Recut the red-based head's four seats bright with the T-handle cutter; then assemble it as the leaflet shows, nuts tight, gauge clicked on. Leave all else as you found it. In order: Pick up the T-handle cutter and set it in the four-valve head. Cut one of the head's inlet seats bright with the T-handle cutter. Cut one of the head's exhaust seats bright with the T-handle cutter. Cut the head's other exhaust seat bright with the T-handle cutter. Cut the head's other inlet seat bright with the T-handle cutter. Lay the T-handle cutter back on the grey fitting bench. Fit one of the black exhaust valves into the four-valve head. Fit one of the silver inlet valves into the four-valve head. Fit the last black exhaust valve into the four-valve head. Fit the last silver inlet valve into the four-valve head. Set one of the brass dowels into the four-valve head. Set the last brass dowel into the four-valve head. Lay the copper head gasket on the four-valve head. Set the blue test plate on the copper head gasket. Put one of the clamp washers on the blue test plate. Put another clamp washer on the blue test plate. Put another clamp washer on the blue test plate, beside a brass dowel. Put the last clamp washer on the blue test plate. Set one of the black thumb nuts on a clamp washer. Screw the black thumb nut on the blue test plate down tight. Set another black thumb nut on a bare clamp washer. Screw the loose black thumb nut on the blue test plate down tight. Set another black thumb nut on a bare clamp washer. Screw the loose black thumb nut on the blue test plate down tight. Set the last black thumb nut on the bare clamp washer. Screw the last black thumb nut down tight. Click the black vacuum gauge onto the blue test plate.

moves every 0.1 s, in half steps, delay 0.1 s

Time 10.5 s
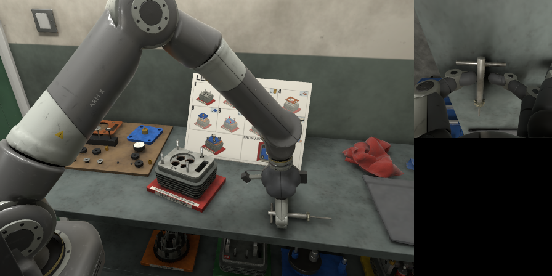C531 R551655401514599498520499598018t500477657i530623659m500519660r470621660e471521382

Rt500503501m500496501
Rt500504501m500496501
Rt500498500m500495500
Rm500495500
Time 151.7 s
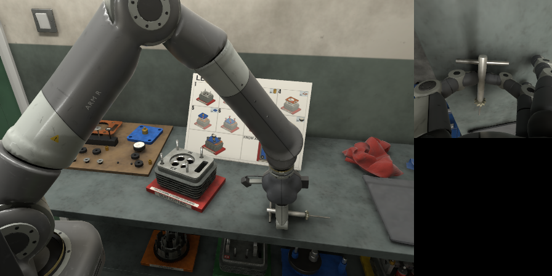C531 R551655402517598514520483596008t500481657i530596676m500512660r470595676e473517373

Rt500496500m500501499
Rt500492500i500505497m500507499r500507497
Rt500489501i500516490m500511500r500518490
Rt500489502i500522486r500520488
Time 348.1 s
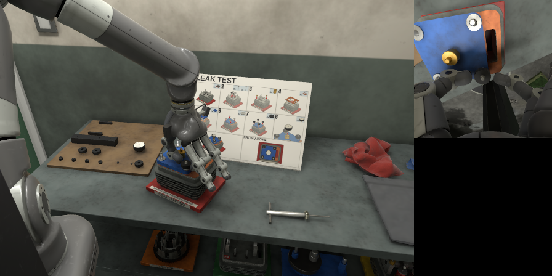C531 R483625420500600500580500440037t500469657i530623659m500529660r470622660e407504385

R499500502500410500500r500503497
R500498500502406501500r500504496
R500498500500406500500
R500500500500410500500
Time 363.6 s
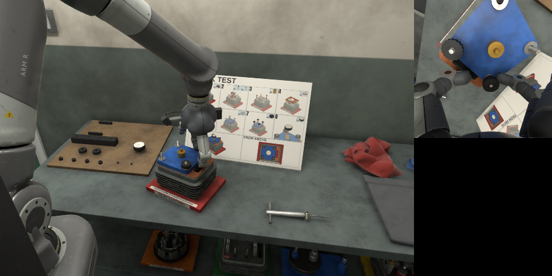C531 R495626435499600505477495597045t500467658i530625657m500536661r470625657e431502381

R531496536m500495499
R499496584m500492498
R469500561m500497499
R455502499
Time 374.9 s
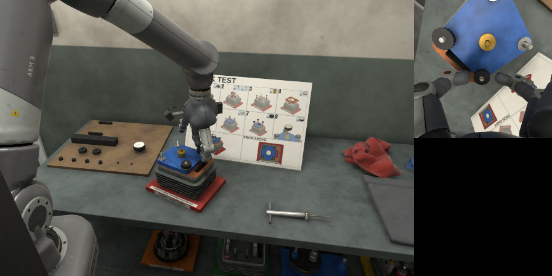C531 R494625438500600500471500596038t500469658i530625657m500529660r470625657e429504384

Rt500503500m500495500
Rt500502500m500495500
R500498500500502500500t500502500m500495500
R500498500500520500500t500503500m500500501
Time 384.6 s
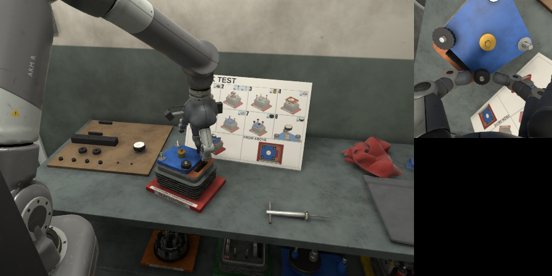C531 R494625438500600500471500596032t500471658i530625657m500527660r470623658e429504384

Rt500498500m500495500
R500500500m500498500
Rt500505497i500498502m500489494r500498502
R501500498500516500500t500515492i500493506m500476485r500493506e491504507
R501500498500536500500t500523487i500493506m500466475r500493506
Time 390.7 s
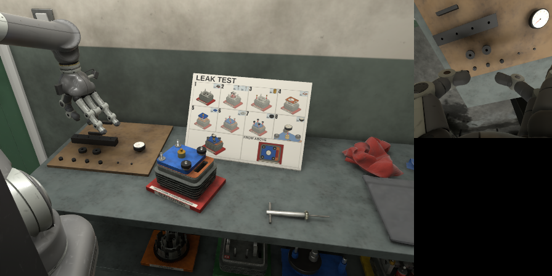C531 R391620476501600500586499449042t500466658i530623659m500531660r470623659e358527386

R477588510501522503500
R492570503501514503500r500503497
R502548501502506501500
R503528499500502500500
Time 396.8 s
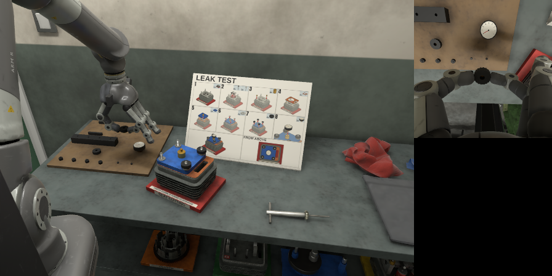C531 R433621462500600501599501486024t500474658i530602674m500521660r470598674e412501380

R607456465498462499500
R607456465500464500500
R604462466500470500500
R601474469498476499500
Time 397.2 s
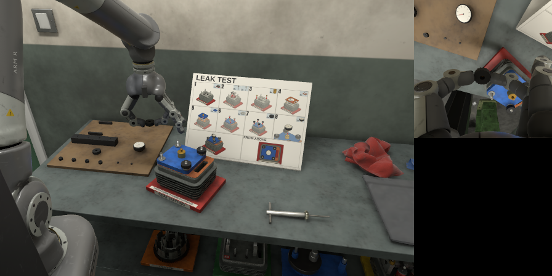C531 R460610454499600501598501518024t500474658i530602674m500521660r470595676e422498373

R581500476498486499500
R557522482
R530530490
R508528497
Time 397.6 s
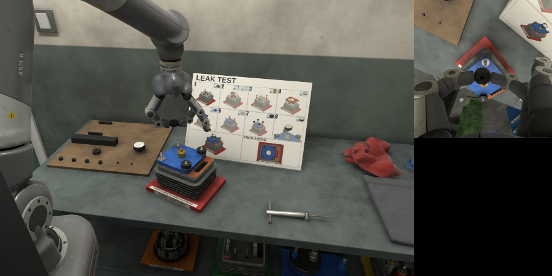C531 R476611449499600500596501526024t500474658i530602674m500521660r470595676e426499376

R500516500
hold
R498500499501500498500
hold
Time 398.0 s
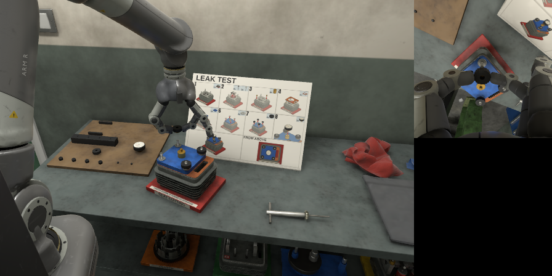C531 R476614449499600500597501526024t500474658i530602674m500521660r470595676e426500377

hold
R500510500
R499522497
R498528499
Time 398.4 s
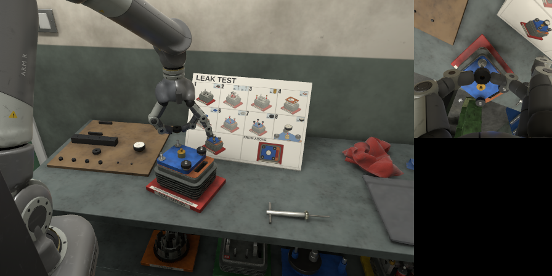C531 R476615449500600500596500526024t500474658i530602674m500521660r470595676e426500377

R500526500
R500522500
R500518500
R500516500
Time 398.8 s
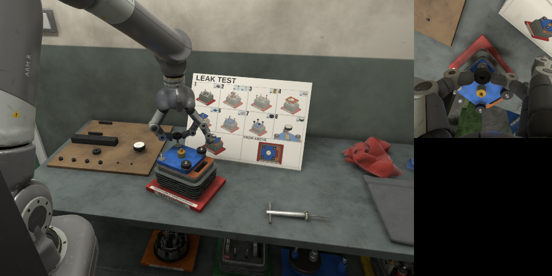C531 R476621449500600500597500526024t500474658i530602674m500521660r470595676e427501380

R500516500
R500514500
R498512499
hold
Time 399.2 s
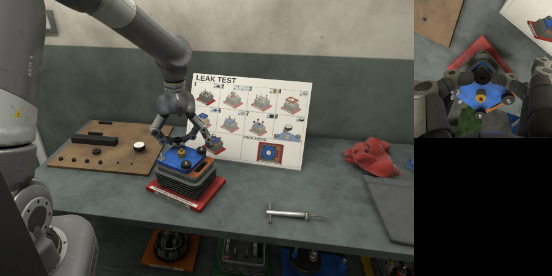C531 R476624449500600500597500526024t500474658i530602674m500521660r470595676e427502381

hold
R499500502
hold
Rt500503499i500505497m500494498
Rt500501499i500502499m500498499
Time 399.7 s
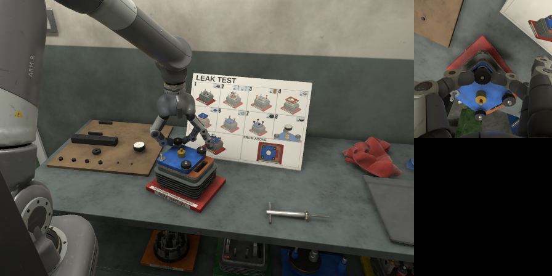C531 R476625448500600500597500526024t500474658i530602674m500522660r470595676e427502381

Rt500499500i500501500m500501500
Rt500498500m500502500
Rt500497500m500503500
Rt500495500i500498501m500504500
Rt500493500i500511493m500509499r500515492
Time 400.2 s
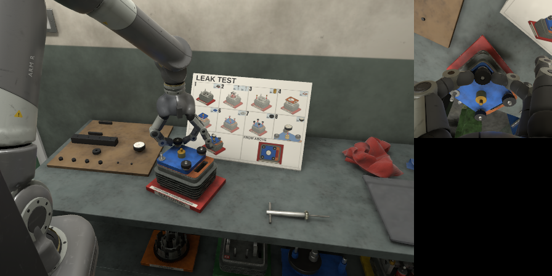C531 R476625449500600500597500526030t500471657i530602674m500525660r470595676e427502381

Rt500495500i500514491m500507499r500517491
Ri500512492m500504500r500517490
Ri500507495r500516489
Ri500505496r500513490
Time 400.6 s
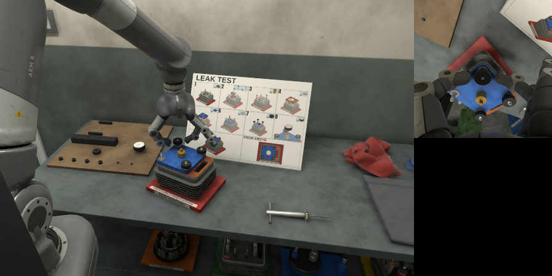C531 R476625449500600500597500526042t500466657i530614666m500532660r470612667e427502381

Ri500505496r500510492
R498500499i500505496
R484504496502500494500i500505496
R469508492504500491500i500505495r500501499
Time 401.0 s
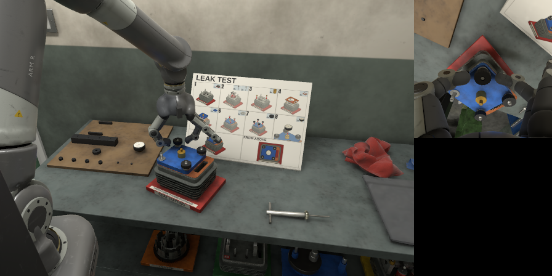C531 R475625449500600500597499526043t500466657i530619662m500532660r470624657e426501380

R465506475i500505495
R482502465499500497500
R537500478i500503497m500491498
R582496505m500489497
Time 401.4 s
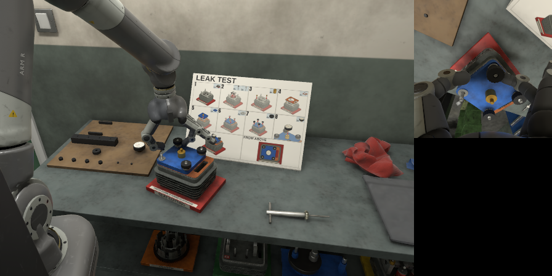C531 R472626443505600502596495526048t500466657i530620661m500537662r470625657e425499377

R555500529i500503497m500495498
R498502542i500506494m500499500
R485496554t500502500m500501500
R499500556t500505500m500502501
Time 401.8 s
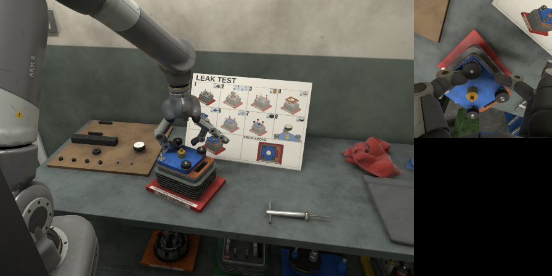C531 R479625449504600501596495527045t500462658i530618663m500530660r470625657e427503383

R464504524t500506499
R418504491t500507499
R440500467t500503499i500503497
R500500457t500501500
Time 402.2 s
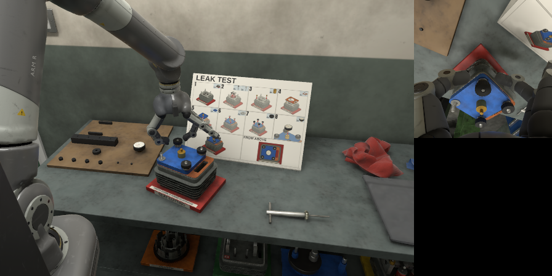C531 R471626453505600501596495526042t500466658i530619662m500532660r470625657e424502383

R516504448t500499500i500506495m500497499
R503500443m500493498
R537496472m500490497
R583496507m500488496
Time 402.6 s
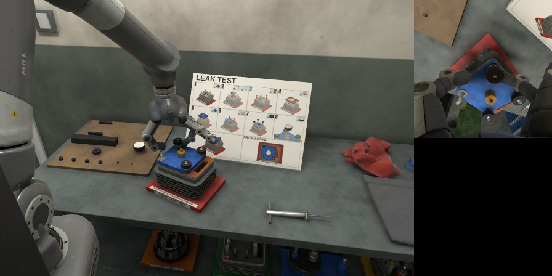C531 R471626444505600502596495526049t500467658i530621660m500539662r470625657e424499376

R556500531m500495499
R494500541m500500501
R483496553m500502501
R499502558t500504499
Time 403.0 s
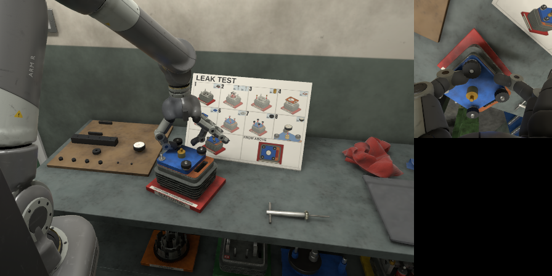C531 R479625449504600502596495527044t500463659i530624657m500530660r470625657e427503383

R465504527t500505499
R418502491t500506498m500501500
R440500467t500503499
R502500458t500501500
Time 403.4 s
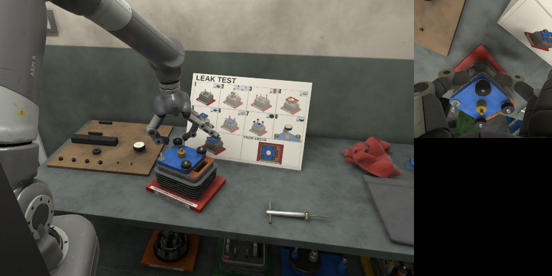C531 R471626453505600501596495526042t500466658i530624657m500531660r470625657e423502383

R519504447t500499500
R504502441m500494499
R535496471m500491498
R583496507m500489497
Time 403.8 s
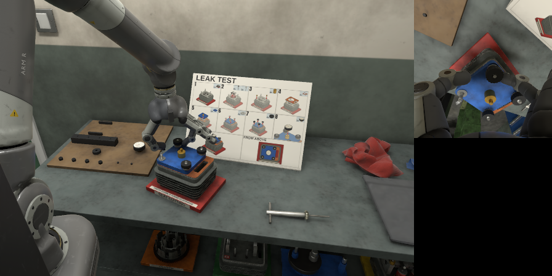C531 R471626444505600502596495526049t500467657i530624657m500539662r470625657e423499376

R556500531m500495499
R494500541m500500501
R482496555m500502501
R499500556t500504499
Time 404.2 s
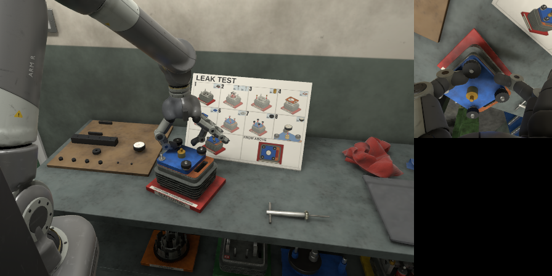C531 R479625449504600502596495527044t500463658i530625657m500530660r470625657e427503383

R464504526t500506500
R418504491
R442500468t500503500
R502500458t500500499
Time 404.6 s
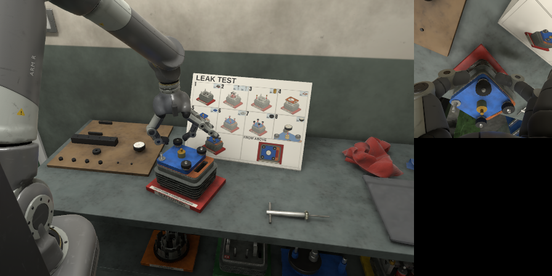C531 R468626453505600501596495526041t500467658i530625657m500532660r470625657e422501381

R517502447t500499500m500498499
R504502441m500494498
R537498472m500490497
R582496509m500489496
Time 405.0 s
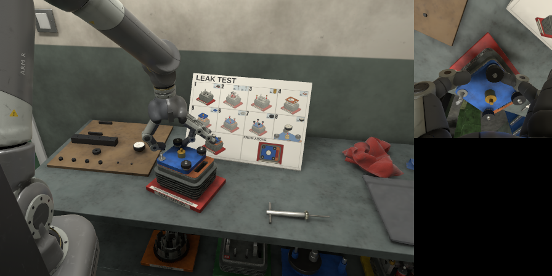C531 R472626443505600502596495526047t500467658i530625657m500537662r470625657e424499377

R556498531m500495499
R494500541m500500501
R480496561m500502501
R500500569t500504499
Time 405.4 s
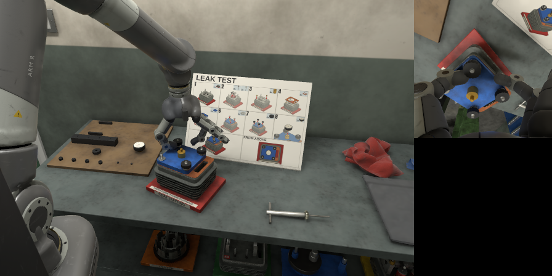C531 R479625449504600502596495527044t500463659i530625657m500530660r470625657e426503384

R513502542t500505498
Rt500505498
Rt500501499
hold
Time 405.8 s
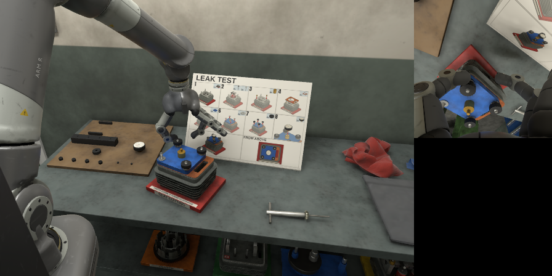C531 R480625457505600501596495526041t500467657i530625657m500531660r470625657e427505388

R492500499
R448502485
R412504471
R447502460
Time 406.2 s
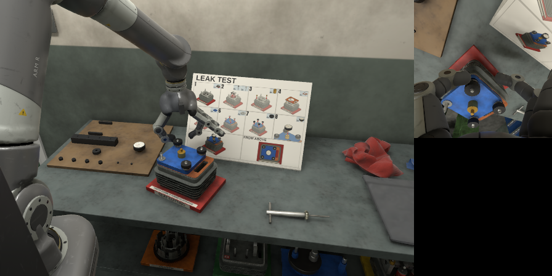C531 R473626455505600501596495526041t500467657i530625657m500531660r470625657e423502383

R505500455
R519502447
R506502442m500494498
R540498471m500489497
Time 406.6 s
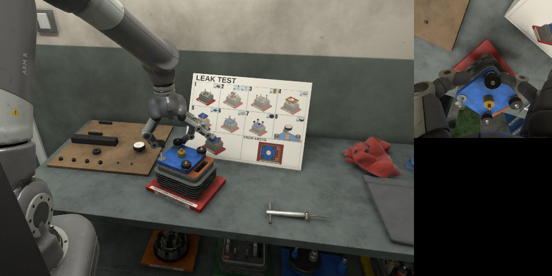C531 R471626448505600502596495527050t500467657i530625657m500540662r470625657e423500378

R583496507t500500501m500488497
R556500531m500495499
R497500540m500500501
R485496554t500502500m500502501
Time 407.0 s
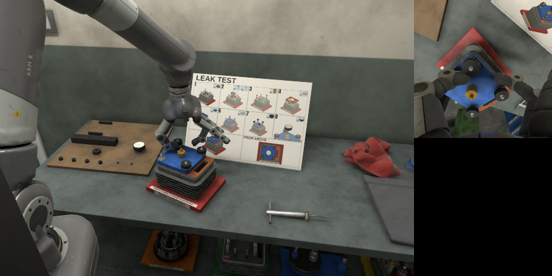C531 R482626446504600501596496526042t500464658i530625657m500529659r470625657e427502381

R501502556t500504499
R466504525t500505498
R418504491t500506498
R440500467t500503499
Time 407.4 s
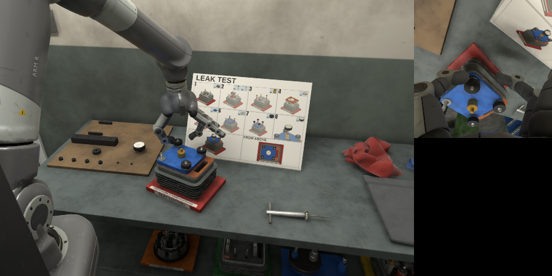C531 R474626454504600501596496526042t500465658i530625657m500531660r470625657e423502383

R502500458t500501500
R517502447t500499500
R504502441m500494498
R537498472m500490497
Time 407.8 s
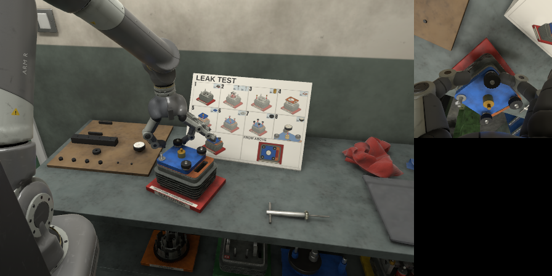C531 R472626447505600501596495527049t500467658i530625657m500539662r470625657e423500378

R582496509m500488496
R556498531m500495499
R497500540m500500501
R485496554t500502500m500502501
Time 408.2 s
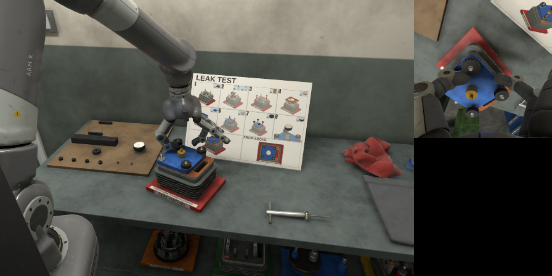C531 R482626446504600501596496526042t500464658i530625657m500529659r470625657e427502381

R499502556t500505500
R466504525t500506499
R418502491t500506499m500501500
R442500468t500502499
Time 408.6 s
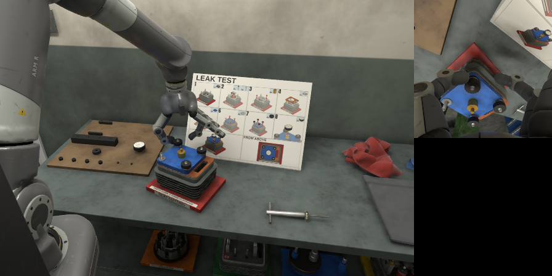C531 R477626455504600501596496526043t500465658i530625657m500531660r470625657e425504385

R502500458
R519504447t500499500
R504502441m500494498
R537496472m500491498
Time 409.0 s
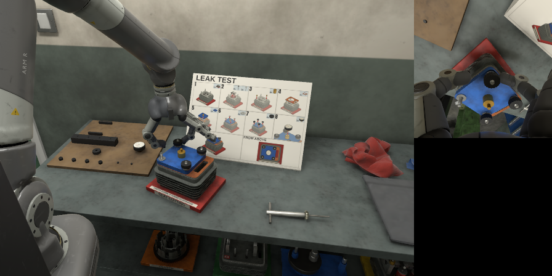C531 R472626447505600501596495527049t500467658i530625657m500539662r470625657e422500379

R582496509m500489497
R556500531m500495499
R497502540m500500501
R485496554m500502501
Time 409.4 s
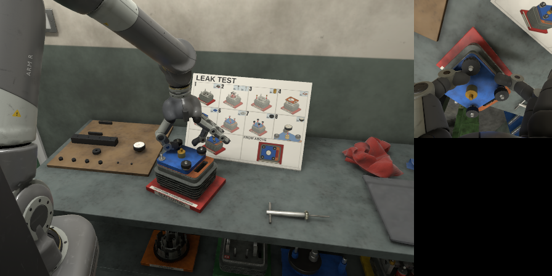C531 R481626446504600501596496526043t500463658i530625657m500530659r470625657e426502382

R499500558t500504499
R464504526t500506499
R418504491
R442500468t500503499
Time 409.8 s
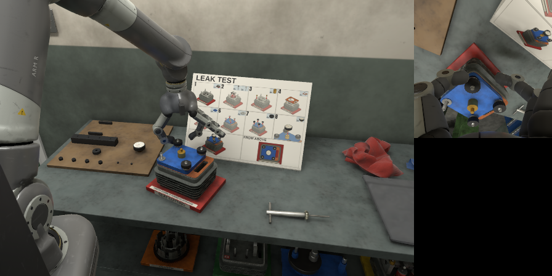C531 R474626454504600501596496526042t500466658i530625657m500531660r470625657e422503383

R502498458t500500499
R519502447t500499500
R504502441m500494498
R537498472m500490497
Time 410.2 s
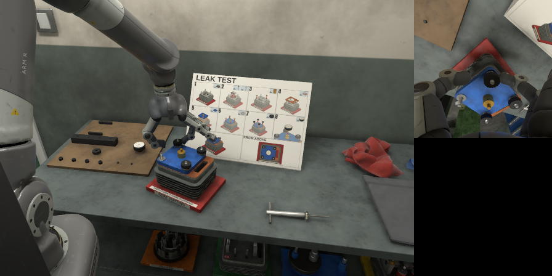C531 R472626447505600501596495527049t500467657i530625657m500539662r470625657e422500379

R583496507m500488496
R556498531m500495499
R496500543m500500501
R479496563m500502501
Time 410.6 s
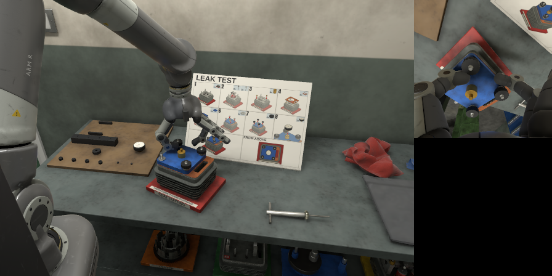C531 R482626446504600501596496526042t500464658i530625657m500529659r470625657e426502381

R497500572t500505499
R511502543
R506500511t500504499m500501500
Rt500501500
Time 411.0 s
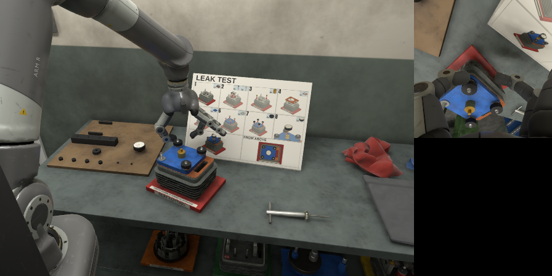C531 R480625457505600501596495526041t500466658i530625657m500531660r470625657e426506388

R500500500
R493500497t500499500
R448502485
R412504471
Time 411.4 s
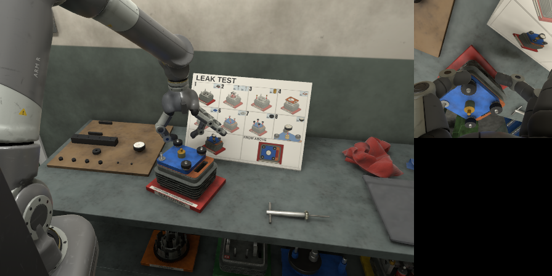C531 R478625456505600501596495526041t500467658i530625657m500531660r470625657e424504386

R447502460
R508500454
R519502447
R510502437
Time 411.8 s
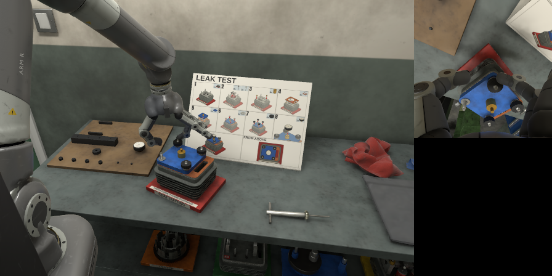C531 R470626450506600502596494528048t500466658i530625657m500537661r470625657e422500379

R540496464m500490498
R584496506m500488497
R558500532m500495499
R496502542m500499500
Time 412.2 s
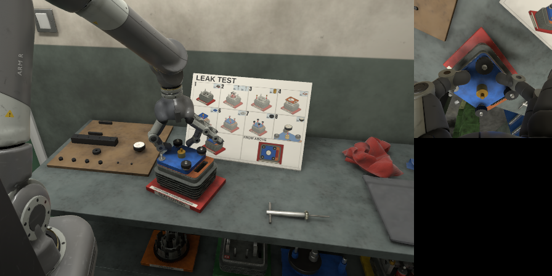C531 R482625445504600501596495526042t500465658i530625657m500531660r470625657e426502382

R478496560m500501501
R494498575t500504499m500502500
R498502542t500506499
R482500501500498500500t500505499m500501500
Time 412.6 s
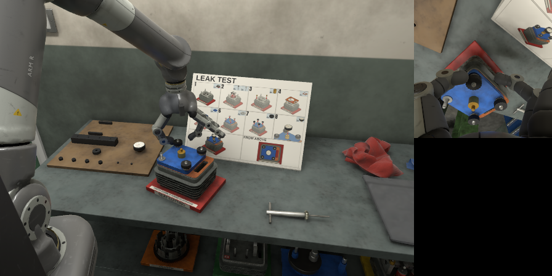C531 R480625457505600501596495527043t500464658i530625657m500531660r470625657e425505388

R473496481502482501500t500501500
R481498477501462503500
R494498478499436504500
R498498484497414503500
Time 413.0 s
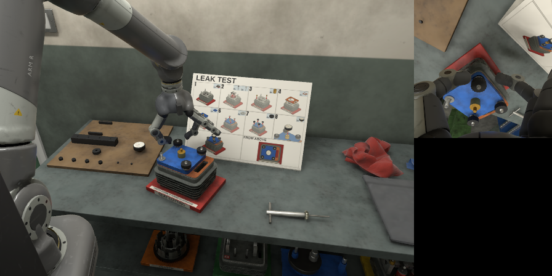C531 R475625453503600502589496546042t500467658i530625657m500532660r470625657e426502382

R499498487497408503500
R500498489497412503500
R500498489497434503500
R501500492497458501500
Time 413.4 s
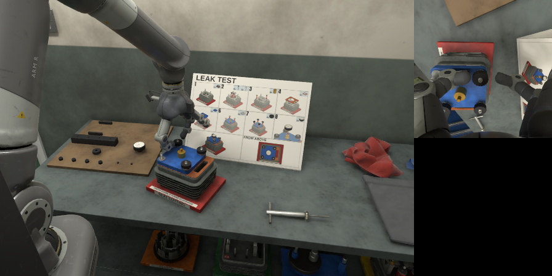C531 R475625450500600501541499591042t500467658i530625657m500532660r470625657e430501379

R500500496497480501500
hold
R500500500500500500500
hold
